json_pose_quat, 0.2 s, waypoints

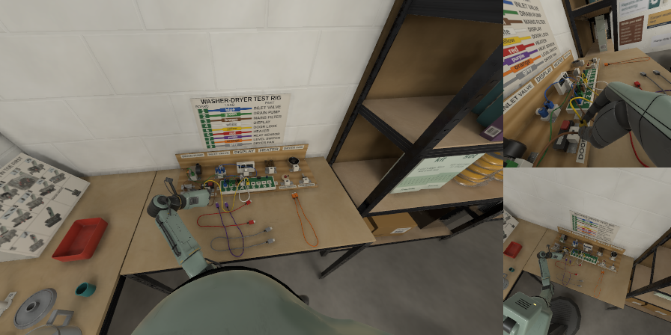R 687 62 902, 72 -15 -68, -28 -96 -8, 1, tips 19 42 148, 21 71 149, 9 54 76, -13 52 68. Base. Head -17 46. Camera 107 -23 1627, 67 -20 -72, -29 -96 0
{"arm": {"position": [0.687, 0.062, 0.902], "rotation": [0.021, 0.905, -0.144, 0.400], "gripper": 0.001, "thumb": [0.019, 0.042, 0.148], "index": [0.021, 0.071, 0.149], "middle": [0.009, 0.054, 0.076], "ring": [-0.013, 0.052, 0.068]}, "base": [0.000, 0.000, 0.000], "head": [-0.296, 0.800]}

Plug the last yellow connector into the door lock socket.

{"arm": {"position": [0.690, 0.061, 0.900], "rotation": [0.020, 0.905, -0.142, 0.400], "gripper": 0.000, "thumb": [0.023, 0.065, 0.140], "index": [0.025, 0.048, 0.140], "middle": [0.008, 0.054, 0.076]}}
